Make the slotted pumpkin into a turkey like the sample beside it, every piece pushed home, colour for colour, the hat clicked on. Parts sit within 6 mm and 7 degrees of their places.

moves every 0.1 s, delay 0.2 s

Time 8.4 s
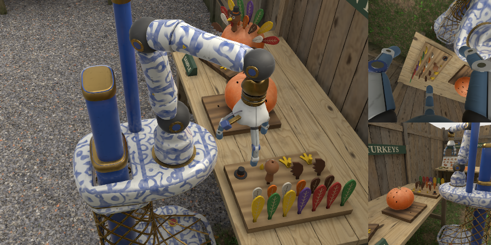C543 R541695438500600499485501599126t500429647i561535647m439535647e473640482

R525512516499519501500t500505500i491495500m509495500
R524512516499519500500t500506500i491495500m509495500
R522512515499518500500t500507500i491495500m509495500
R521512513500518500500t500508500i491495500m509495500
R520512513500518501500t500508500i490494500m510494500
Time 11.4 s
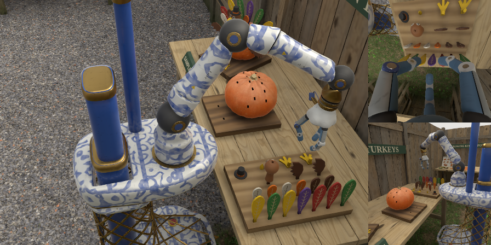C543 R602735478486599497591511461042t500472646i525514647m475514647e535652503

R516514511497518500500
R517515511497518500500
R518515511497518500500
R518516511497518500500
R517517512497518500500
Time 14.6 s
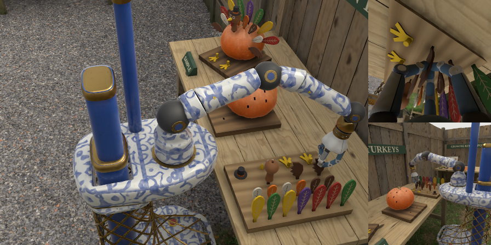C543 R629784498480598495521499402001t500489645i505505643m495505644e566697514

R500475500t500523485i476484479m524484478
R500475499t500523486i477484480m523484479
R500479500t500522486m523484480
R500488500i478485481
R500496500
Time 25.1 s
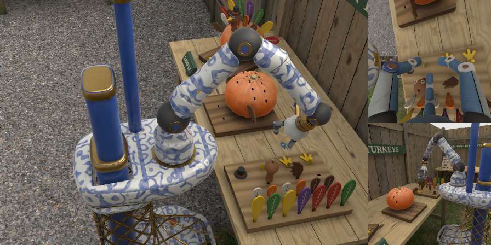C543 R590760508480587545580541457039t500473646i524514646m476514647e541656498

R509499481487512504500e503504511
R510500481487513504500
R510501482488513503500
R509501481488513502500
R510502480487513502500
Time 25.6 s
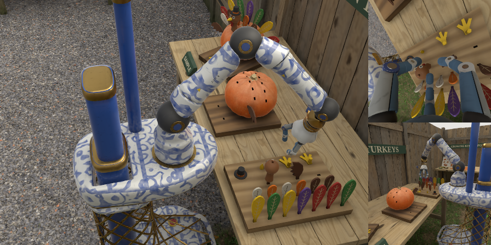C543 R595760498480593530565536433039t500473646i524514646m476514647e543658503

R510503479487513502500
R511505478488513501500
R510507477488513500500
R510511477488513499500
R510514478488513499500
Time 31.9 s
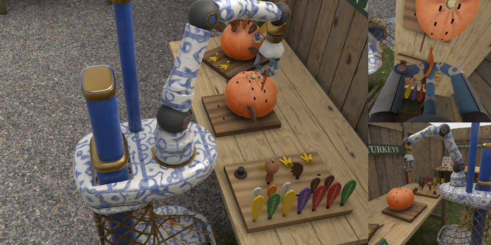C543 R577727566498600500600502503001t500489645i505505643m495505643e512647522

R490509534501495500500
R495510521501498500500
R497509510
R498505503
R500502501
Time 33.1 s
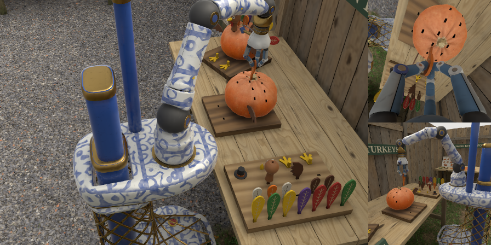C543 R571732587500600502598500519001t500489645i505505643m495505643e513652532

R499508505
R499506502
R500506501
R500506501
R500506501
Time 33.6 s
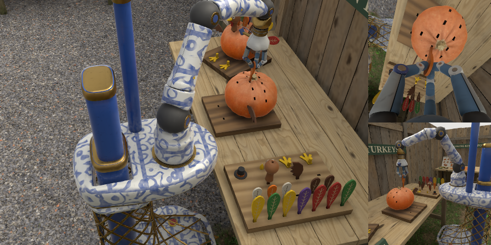C543 R570736589499600502598500519001t500489645i505505643m495505643e514653534

R499504501
R500502500
hold
R500500500
hold
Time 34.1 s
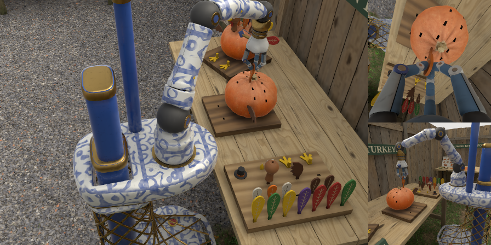C543 R570738590500600502598500519001t500489645i505505643m495505643e514654535

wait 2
R500506501
R500512502
R500515502
R499513502
R500508501
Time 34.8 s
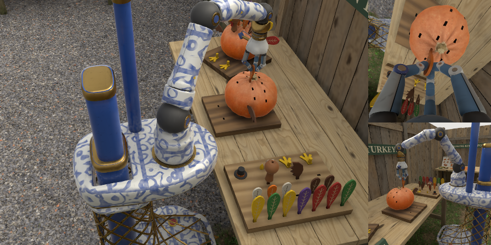C543 R570741590500600502598500519001t500489645i505505643m495505643e514655536

hold
R500500500
hold
hold
R500501500t500518490i481487485m519487485
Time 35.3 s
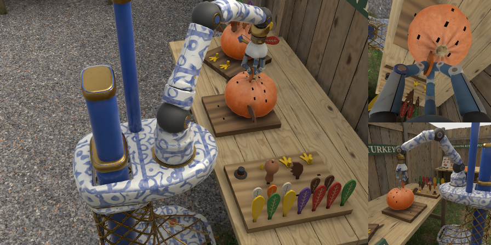C543 R570745591499600502598500519001t500489645i505505643m495505643e515655537

Rt500506497i493495496m507495496
Rt500499500i501500500m499500500
Rt500499500i501501500m499501500
Rt500499500i501501500m499501500
R500500500t500498499i501501499m499501499
R500491499t500494500i506503500m494502500e496499500
R501482498t500486501i513506502m487506502
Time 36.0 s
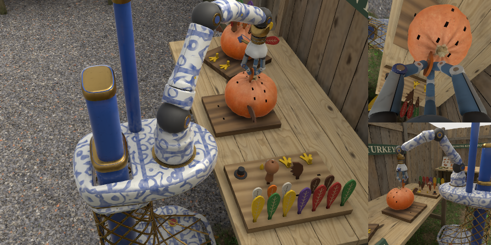C543 R570745591499600502598500519006t500487645i507507644m493507644e515656537

R501477496i514506502m486506502
R503477493i511505502m489505502
R509482484500502500500
R516489473500506501500i503501501m497501501
R522495463499510502500m498501501
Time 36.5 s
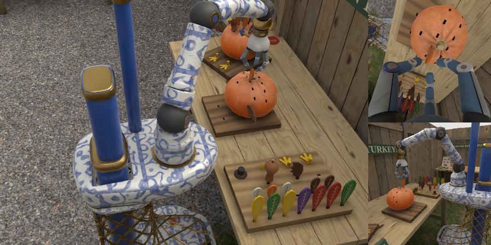C543 R571735588500600502598500519036t500472646i521513646m479513646e513653535

R525501456499514502500i501500500
R526505455499516501500i501500500
R526507455498517501500
R525508457498518502500
R525509459498518502500
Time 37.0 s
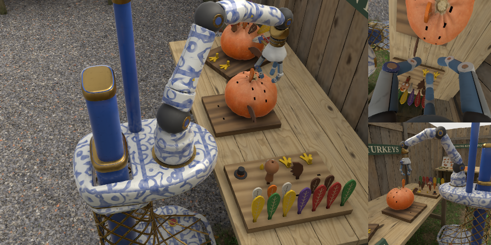C543 R584735567497600501600503495039t500472646i524514646m476514647e517651527

R523510461498518502500
R522510462498518501500
R522510463498518501500
R521511463498518502500e517510501
R521512464498518501500
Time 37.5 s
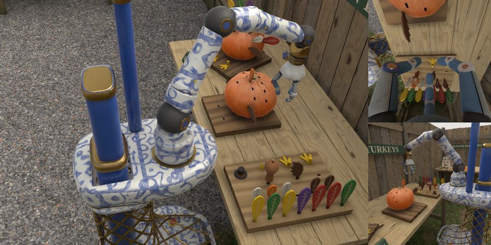C543 R597740544494600500592506462039t500472646i524514646m476514647e525653524

R521512465497518501500
R521512464497518501500
R522513464497517501500
R521513464498517501500
R521514463497518501500
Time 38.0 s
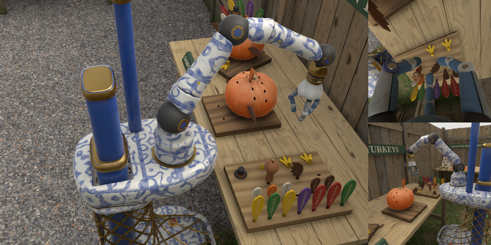C543 R608747524490599498573506432039t500472646i524514646m476514647e536660523

R522515462497518501500
R523517462497518501500
R523519460497517501500
R524521458497517500500
R524522458497516500500
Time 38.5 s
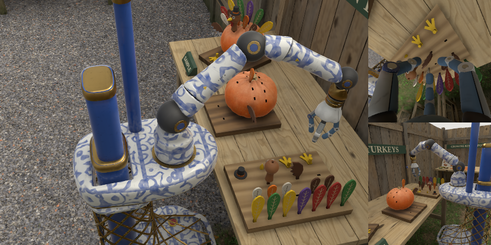C543 R621755504486599497546504411039t500472646i524514646m476514647e550671518

R523524460497514500500
R519525466498510500500
R514524474499505500500
R508519484499502499500
R504513492
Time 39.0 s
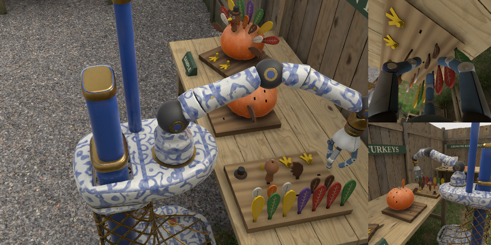C543 R632768483483599497522501403039t500472646i524514646m476514647e565688506

R501506498
hold
hold
hold
hold
R498507500t500505500i495497500m505497500
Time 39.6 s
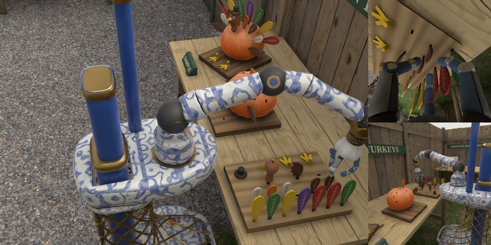C543 R634773479484599496521500402039t500472646i524514646m476514647e567693503

R497515499t500511500i491495500m510494500
R497520499t500511500i490494500m511494500
R498521499t500512500i489494500m511493500
R498518500t500503499i495497498m505497498
R498513500t500512494i484491490m516490490
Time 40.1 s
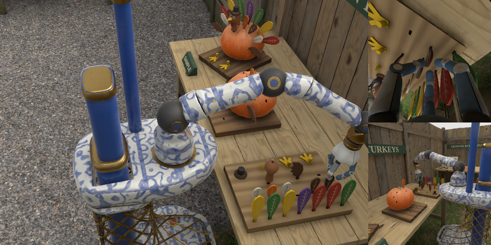C543 R633780479484599496522500402019t500483646i516509647m485509647e568695503

R499506500t500499500i497498500m503498500
Rt500508497i492495496m508495496e501503503
Rt500518490i483488488m518488487
Rt500528481i473482474m528482473
R500494500t500525483i475483477m526483476
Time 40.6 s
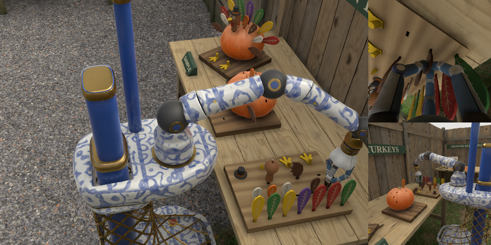C543 R632785479484599496521500402005t500486646i507505645m493505645e569697504

R500488500t500524485i475484478
R500481500
R500476500i475484477m526483476
R500475500
R500478500i475484478
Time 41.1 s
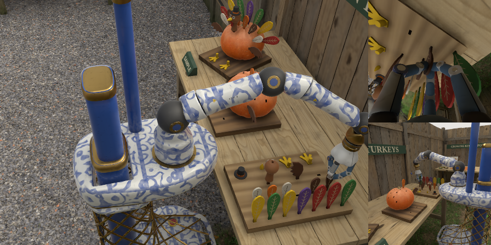C543 R632780479484599496521500402001t500489645i505505643m495505644e568695504

R500487499500500501500m525483477
Ri476484478
Rm525484477
Rt500523486i476484479
Rm525484478
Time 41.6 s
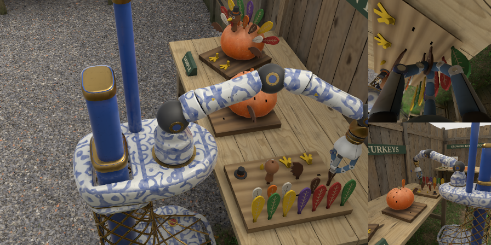C543 R632771479484599496522500402001t500489645i505505643m495505644e567691503

hold
Rt500522486
Rm524484478
R499498501i477485480m524484479
R496490506501499500500
R492481512502497500500t500521487
R485476521503492500500
R479475529505487500500m523484480
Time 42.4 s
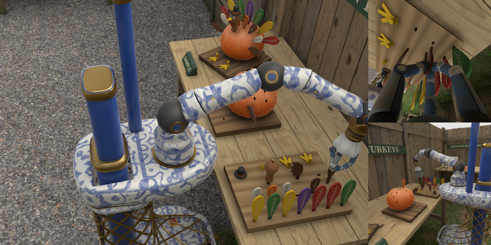C543 R632769480484599497522500402001t500489645i505505643m495505644e566690504

R477477532507484499500
R478480532508483499500
R479483531508483500500i478485481
R480484529507483499500
R480486528507483499500e479479506
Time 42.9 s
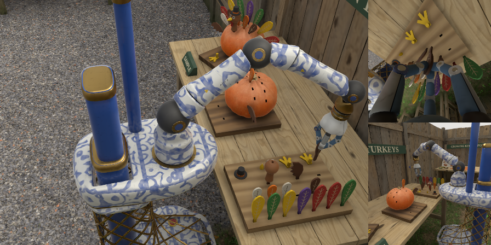C543 R620756497486599504548510413001t500489645i505505643m495505644e554673511

R480487527508484498500e481482505
R482488527508484498500e481483501
R482488526507483498500
R482489526507483497500
R482489527508484497500
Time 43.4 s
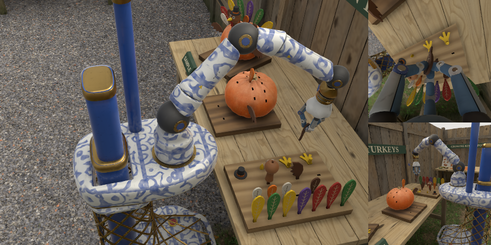C543 R610749513487598513573518435001t500489645i505505643m495505644e543661514

R482489527507484497500
R482490527507483496500
R481491527507483496500
R481491527507484496500
R481491529507484495500
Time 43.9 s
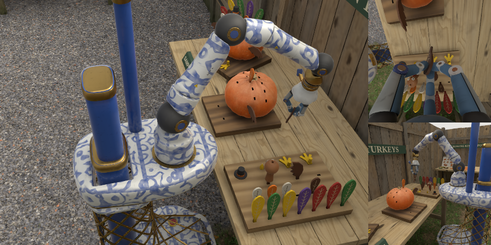C543 R599743528489597522591519464001t500489645i505505643m495505644e532653512

R480491530507484495500
R479491531507484495500
R479492533507484494500
R477493536507484494500
R475494538507485494500
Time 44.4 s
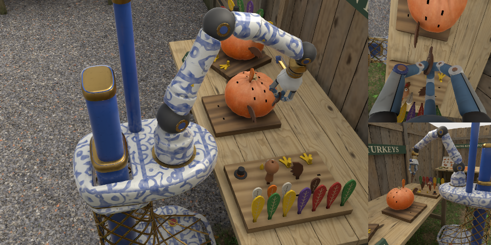C543 R588739545491595531599511496001t500489645i505505643m495505644e523647510

R477498537505488495500
R480501534504491496500
R487504524
R493505513
R497504506
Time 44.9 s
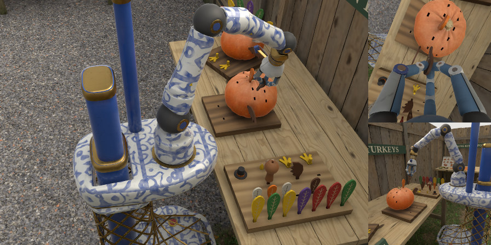C543 R576737565492592538598501520001t500489645i505505643m495505644e515644510

R499502503
hold
hold
hold
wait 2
R499501504500499500500
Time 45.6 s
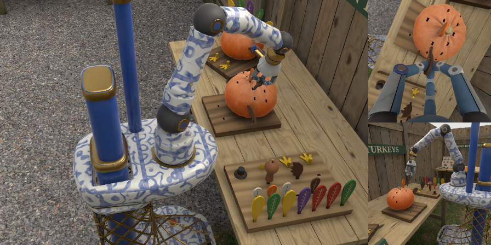C543 R575739567492592538598501519001t500489645i505505643m495505644e516645512

R498504509
R498505508
R499505505
R499505503
R499505503
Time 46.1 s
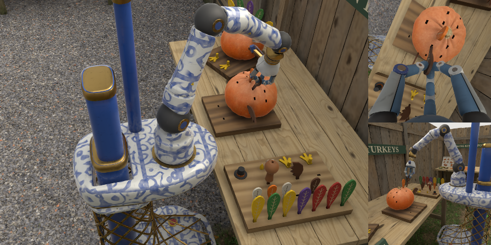C543 R575741570491592538598501520001t500489645i505505643m495505644e516645513

R499505503
R500504502
R500502501
hold
hold
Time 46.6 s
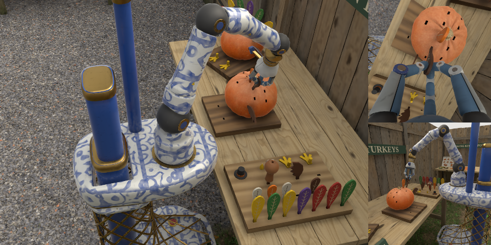C543 R574743572491592538598501520001t500489645i505505643m495505644e517646514

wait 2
R499505503
R499510507
R499513508
R498512508e503504509
R498507505
